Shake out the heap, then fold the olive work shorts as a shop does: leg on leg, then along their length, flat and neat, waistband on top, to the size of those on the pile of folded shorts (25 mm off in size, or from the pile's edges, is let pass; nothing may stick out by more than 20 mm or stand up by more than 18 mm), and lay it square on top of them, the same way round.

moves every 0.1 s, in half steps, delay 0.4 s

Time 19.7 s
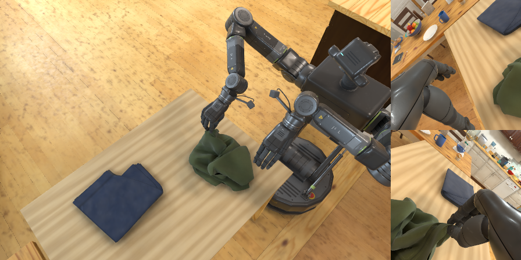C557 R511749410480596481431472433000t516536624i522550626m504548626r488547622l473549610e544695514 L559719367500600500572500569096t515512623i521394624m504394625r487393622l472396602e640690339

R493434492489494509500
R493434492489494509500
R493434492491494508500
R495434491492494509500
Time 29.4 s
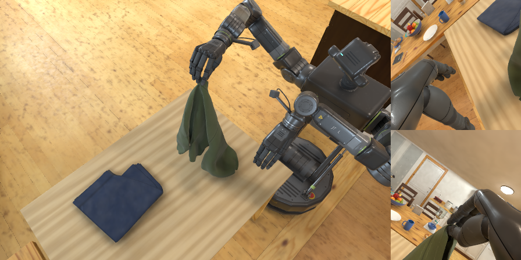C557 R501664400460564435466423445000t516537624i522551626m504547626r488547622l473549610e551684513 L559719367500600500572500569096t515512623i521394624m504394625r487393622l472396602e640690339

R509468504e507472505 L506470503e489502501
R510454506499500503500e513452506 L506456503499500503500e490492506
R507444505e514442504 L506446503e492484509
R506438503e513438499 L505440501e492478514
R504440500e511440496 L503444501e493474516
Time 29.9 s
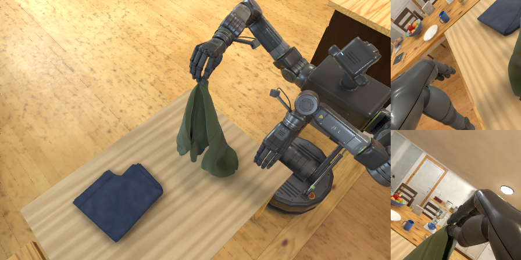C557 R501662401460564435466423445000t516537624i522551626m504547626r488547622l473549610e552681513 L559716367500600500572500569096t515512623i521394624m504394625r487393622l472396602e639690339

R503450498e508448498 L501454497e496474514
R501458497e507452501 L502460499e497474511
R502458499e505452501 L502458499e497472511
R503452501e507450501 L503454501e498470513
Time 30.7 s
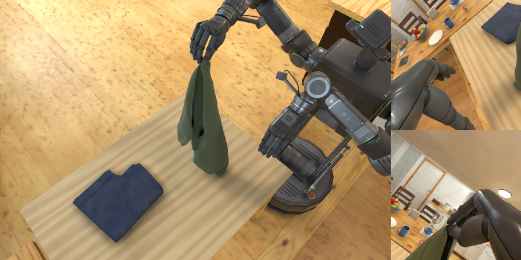C557 R502640401459564434467423446000t516537624i522551626m504547626r488547622l473549610e556659513 L559695367499600500572501569096t515512623i521394624m504394625r487393622l472396602e638680343

R502456499500500500500e502456499 L501458497500500500500e493476511
R501458497e501456497 L502460499e491480512
R503464498e500458500 L502468499e490486510
R503478498e501470502 L503480498e488500507
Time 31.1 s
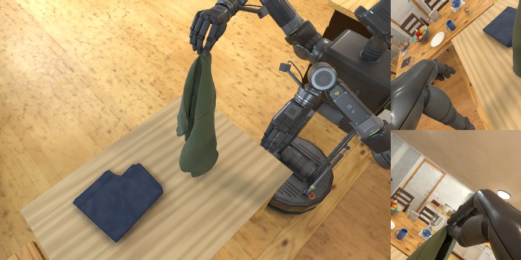C557 R501633401460564435467423445000t516537624i522551626m504547626r488547622l473549610e557649513 L559688367499600500572501569096t515512623i521394624m504394625r487393622l472396602e637674345

R503492498e498486501 L503492498500500500500e490508506
hold
hold
R505492501500500500500 L504494502500500500500
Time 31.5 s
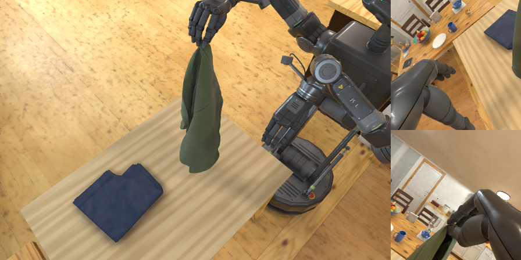C557 R501627401460564434467423445000t516537624i522551626m504547626r488547622l473549610e557641513 L559681367500600500572500569096t515512623i521394624m504394625r487393622l472396602e636671346

hold
hold
L504498500
hold
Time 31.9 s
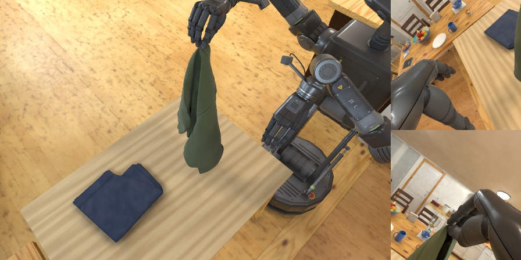C557 R501627400460564435467423445000t516537624i522551626m504547626r488547622l473549610e557641513 L559682367500600500572500569096t515512623i521394624m504394625r487393622l472396602e635673346

hold
hold
hold
hold
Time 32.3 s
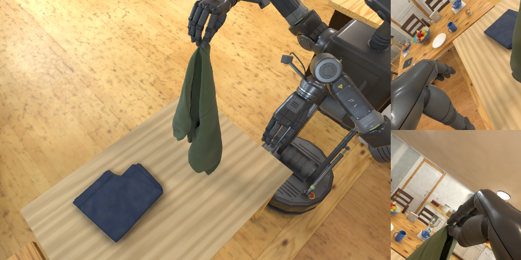C557 R501627400460564435467423445000t516537624i522551626m504547626r488547622l473549610e557640513 L559682367500600500572500569096t515512623i521394624m504394625r487393622l472396602e635673346

hold
hold
hold
hold
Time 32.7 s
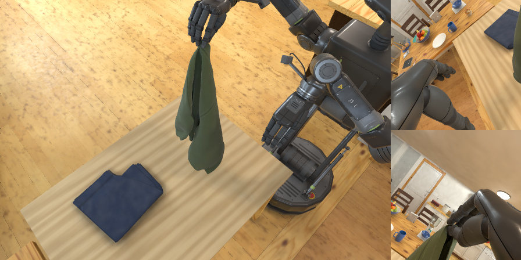C557 R501627400460564435467423445000t516537624i522551626m504547626r488547622l473549610e557640513 L559682367500600500572500569096t515512623i521394624m504394625r487393622l472396602e635673346

hold
hold
hold
hold
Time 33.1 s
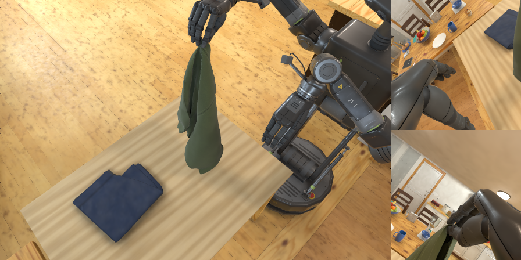C557 R501627400460564435467423445000t516537624i522551626m504547626r488547622l473549610e557640513 L559682367500600500572500569096t515512623i521394624m504394625r487393622l472396602e635673346

hold
hold
hold
hold
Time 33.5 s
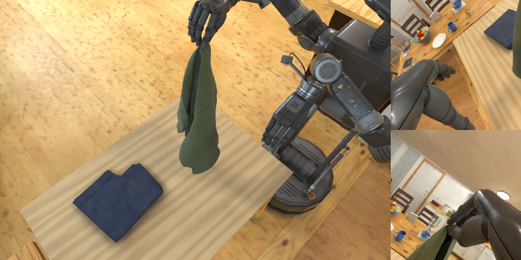C557 R501627400460564435467423445000t516537624i522551626m504547626r488547622l473549610e557640513 L559682367500600500572500569096t515512623i521394624m504394625r487393622l472396602e635673346

hold
hold
hold
hold
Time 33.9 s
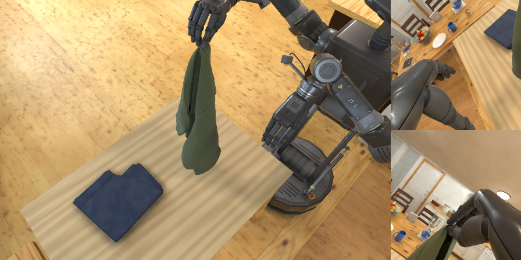C557 R501627400460564435467423445000t516537624i522551626m504547626r488547622l473549610e557640513 L559682367500600500572500569096t515512623i521394624m504394625r487393622l472396602e635673346

hold
hold
hold
hold
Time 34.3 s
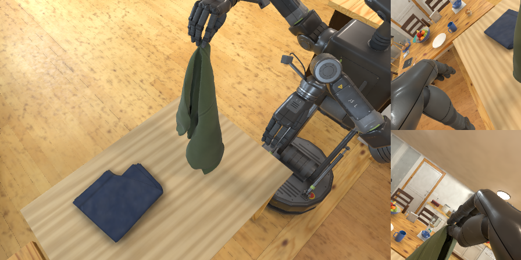C557 R501627400460564435467423445000t516537624i522551626m504547626r488547622l473549610e557640513 L559682367500600500572500569096t515512623i521394624m504394625r487393622l472396602e635673346

hold
hold
hold
hold
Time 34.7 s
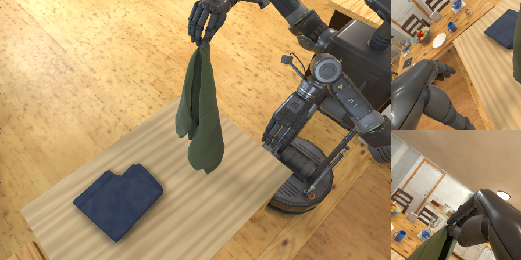C557 R501627400460564435467423445000t516537624i522551626m504547626r488547622l473549610e557640513 L559682367500600500572500569096t515512623i521394624m504394625r487393622l472396602e635673347

hold
hold
hold
hold
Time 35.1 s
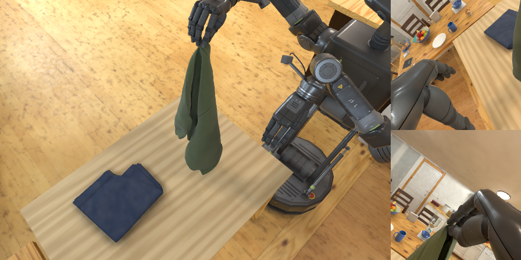C557 R501627400460564435467423445000t516537624i522551626m504547626r488547622l473549610e557640513 L559682367500600500572500569096t515512623i521394624m504394625r487393622l472396602e635673347

hold
hold
hold
hold
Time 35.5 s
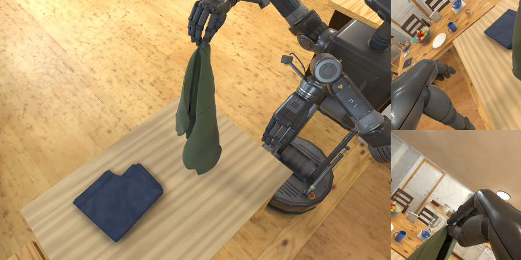C557 R501627400460564435467423445000t516537624i522551626m504547626r488547622l473549610e557640513 L559682367500600500572500569096t515512623i521394624m504394625r487393622l472396602e635673347

hold
hold
hold
hold
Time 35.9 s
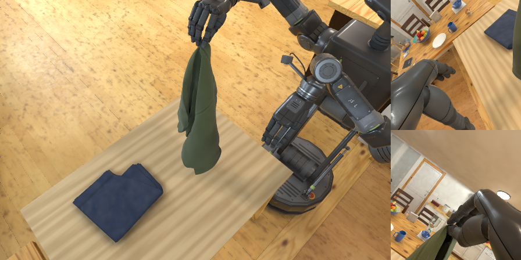C557 R501627400460564435467423445000t516537624i522551626m504547626r488547622l473549610e557640513 L559682367500600500572500569096t515512623i521394624m504394625r487393622l472396602e635673347

hold
hold
hold
hold
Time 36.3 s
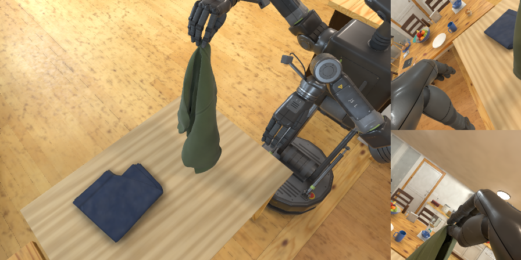C557 R501627400460564435467423445000t516537624i522551626m504547626r488547622l473549610e557640513 L559682367500600500572500569096t515512623i521394624m504394625r487393622l472396602e635673347

hold
hold
hold
hold
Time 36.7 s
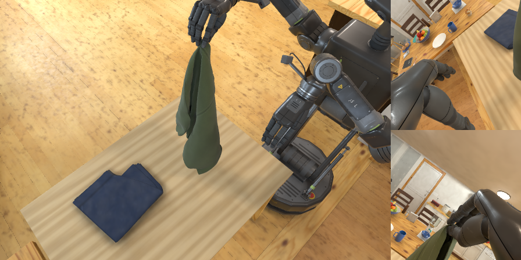C557 R501627400460564435467423445000t516537624i522551626m504547626r488547622l473549610e557640513 L559682367500600500572500569096t515512623i521394624m504394625r487393622l472396602e635673347

hold
hold
hold
hold
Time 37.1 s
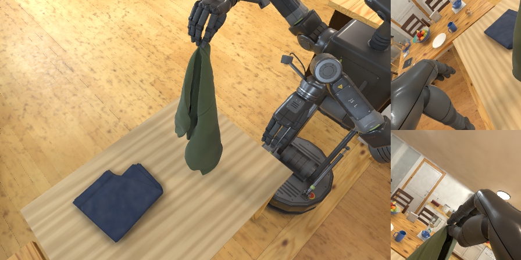C557 R501627400460564435467423445000t516537624i522551626m504547626r488547622l473549610e557640513 L559682367500600500572500569096t515512623i521394624m504394625r487393622l472396602e635673347

hold
hold
hold
hold
